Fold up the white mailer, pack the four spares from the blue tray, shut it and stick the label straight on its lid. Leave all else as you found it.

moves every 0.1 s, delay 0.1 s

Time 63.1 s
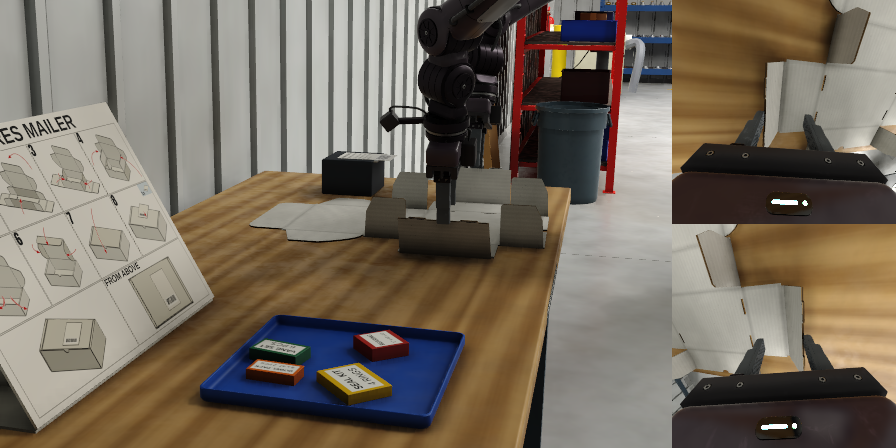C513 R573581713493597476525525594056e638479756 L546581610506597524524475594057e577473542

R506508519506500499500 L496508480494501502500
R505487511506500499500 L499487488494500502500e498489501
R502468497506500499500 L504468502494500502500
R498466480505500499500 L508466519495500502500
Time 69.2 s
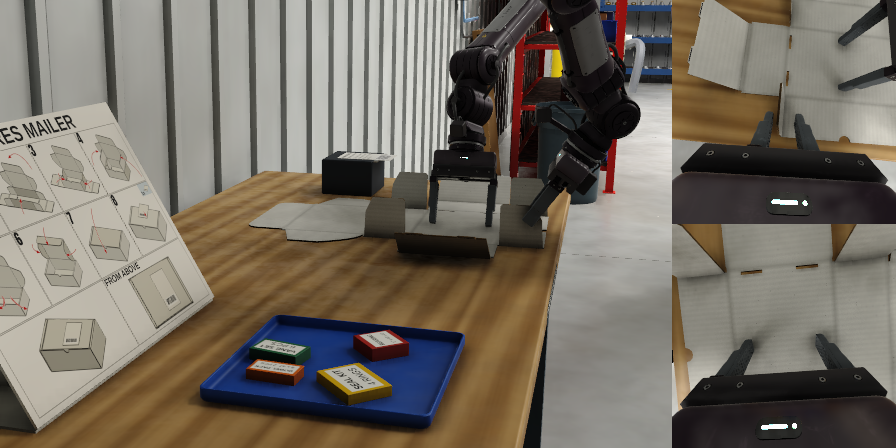C513 R559598660490593463403500526090e609488726 L581588625446583514525500597030e573489557

hold
hold
hold
hold
L500499501500500499500
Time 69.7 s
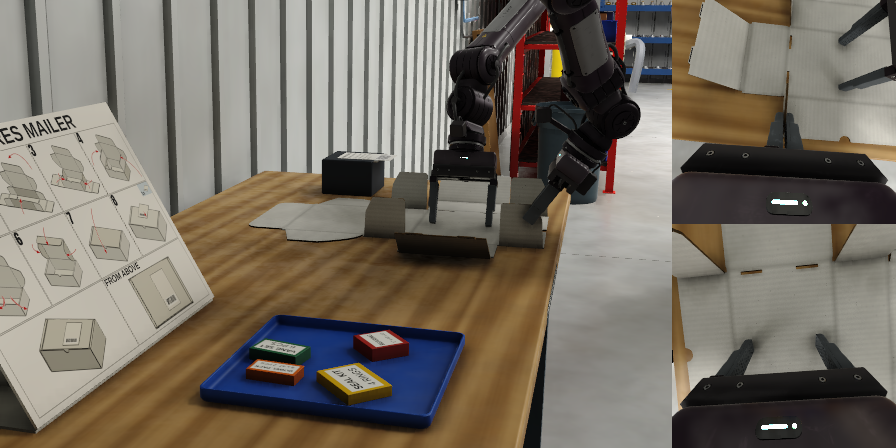C513 R559598660490593463403500526090e609488726 L581588625446583514525500597003e574489557

L499497503499500493500e511510483
L496495503498500487500
L493494503497500484500
L491494503496500483500
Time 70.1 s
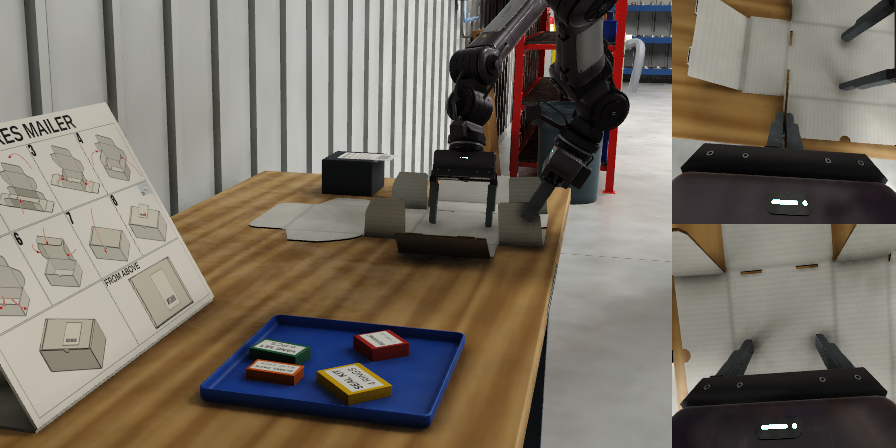C513 R559598660490593464403500526090e609488726 L580587626455589512525500597003e578494550

L490494503496500484500
L489495503496500484500
L488495504496500483500e489491513
L488496504496499484500e488490516
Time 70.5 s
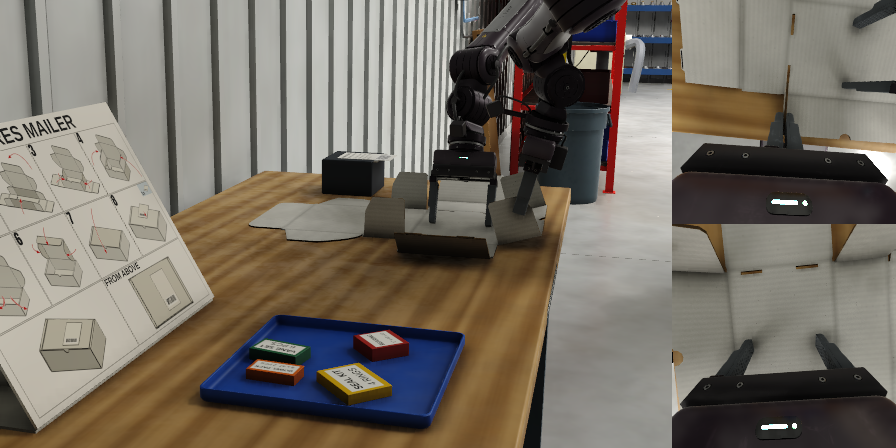C513 R559598660490593463403500526090e609488726 L578585626477597506526501597003e578495552

L488497504496499484500e488489517
L488498504497499484500e488487519
L487499504496499484500e488487523
L487500504496500484500e489488526
